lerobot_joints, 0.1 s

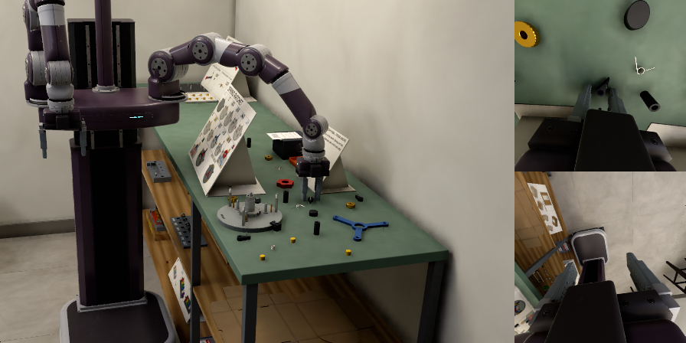R joints -7 -3 39 120 0 24 7, 314 -155 173, 0 0 -100, 0 -100 0, 94. L joints 47 65 19 54 0 42 -55, 410 568 13, 0 0 -100, -13 -99 0, 34. Torso joints 792. Base. Camera 2109 -197 756, -89 31 -34, 31 95 4
{"right_j1.pos": -7.4, "right_j2.pos": -2.6, "right_j3.pos": 38.8, "right_j4.pos": 120.3, "right_j5.pos": -0.1, "right_j6.pos": 23.5, "right_j7.pos": 7.4, "right_grip.pos": 100, "left_j1.pos": 47.2, "left_j2.pos": 65.0, "left_j3.pos": 18.9, "left_j4.pos": 53.7, "left_j5.pos": 0.0, "left_j6.pos": 42.2, "left_j7.pos": -54.7, "left_grip.pos": 36, "t1.pos": 791.6, "forward.pos": 0.0, "left.pos": 0.0, "turn_left.pos": 0.0}

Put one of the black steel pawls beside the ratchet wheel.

{"right_j1.pos": -7.3, "right_j2.pos": -2.6, "right_j3.pos": 38.8, "right_j4.pos": 120.3, "right_j5.pos": -0.1, "right_j6.pos": 23.5, "right_j7.pos": 7.4, "right_grip.pos": 100, "left_j1.pos": 47.1, "left_j2.pos": 64.7, "left_j3.pos": 19.2, "left_j4.pos": 54.0, "left_j5.pos": -0.6, "left_j6.pos": 41.6, "left_j7.pos": -54.2, "left_grip.pos": 12, "t1.pos": 791.6, "forward.pos": 0.2, "left.pos": -0.2, "turn_left.pos": 0.0}
